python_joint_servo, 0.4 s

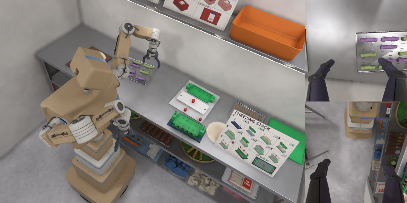R joints 136 -2 -103 106 -61 39 113, 282 -32 242, 0 0 -100, 0 100 0, 126, tips 0 -74 146, 0 74 147. L joints 42 134 -69 98 -67 28 76, 39 671 176, 0 0 -100, -99 -16 1, 112, tips 0 64 146, 0 -64 147. Torso joints 533. Base. Camera 669 -550 1414, -27 57 -78, 85 52 9
right.servo_j([2.374, -0.027, -1.800, 1.856, -1.072, 0.684, 1.968])
right.gripper.move(0.126)
right.move_thumb(0.000, -0.074, 0.146)
right.move_index(0.000, 0.074, 0.147)
left.servo_j([0.737, 2.338, -1.206, 1.718, -1.176, 0.494, 1.323])
left.gripper.move(0.112)
left.move_thumb(0.000, 0.064, 0.146)
left.move_index(0.000, -0.064, 0.147)
torso.move(0.533)
base.move(0.000, 0.000, 0.000)

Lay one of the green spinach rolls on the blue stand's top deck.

right.servo_j([2.373, -0.022, -1.800, 1.860, -1.072, 0.682, 1.968])
left.servo_j([0.737, 2.341, -1.203, 1.724, -1.178, 0.493, 1.327])
left.move_thumb(0.000, 0.065, 0.146)
base.move(-0.061, 0.030, 0.003)
